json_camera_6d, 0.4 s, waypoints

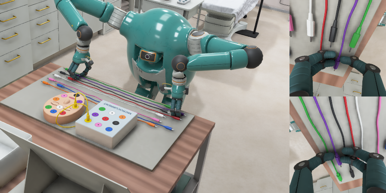R -323 -94 1794, -21 83 52, -67 26 -69, 14, tips 0 -16 129, 12 17 130, -12 13 131. L 142 76 1603, -1 90 43, 29 -41 86, 10, tips 0 14 129, 12 -12 130, -12 -13 131. Base. Camera 912, 9 -84 -53
{"right": {"position": [-0.323, -0.094, 1.794], "rotation": [0.710, 0.496, -0.500, -0.672, 0.262, -0.693], "gripper": 0.014, "thumb": [0.000, -0.016, 0.129], "index": [0.012, 0.017, 0.130], "middle": [-0.012, 0.013, 0.131]}, "left": {"position": [0.142, 0.076, 1.603], "rotation": [-0.958, -0.135, 0.255, 0.288, -0.412, 0.865], "gripper": 0.010, "thumb": [0.000, 0.014, 0.129], "index": [0.012, -0.012, 0.130], "middle": [-0.012, -0.013, 0.131]}, "base": [0.000, 0.000, 0.000]}

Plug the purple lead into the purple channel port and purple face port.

{"right": {"position": [-0.324, -0.092, 1.795], "rotation": [0.710, 0.499, -0.498, -0.672, 0.266, -0.691], "gripper": 0.000, "thumb": [0.000, -0.006, 0.124], "index": [0.012, 0.007, 0.126], "middle": [-0.012, 0.004, 0.126]}, "left": {"position": [0.142, 0.080, 1.604], "rotation": [-0.958, -0.132, 0.254, 0.286, -0.414, 0.864], "gripper": 0.004, "thumb": [0.000, 0.011, 0.130], "index": [0.012, -0.006, 0.131], "middle": [-0.012, -0.015, 0.131]}, "base": [0.000, 0.000, 0.000]}
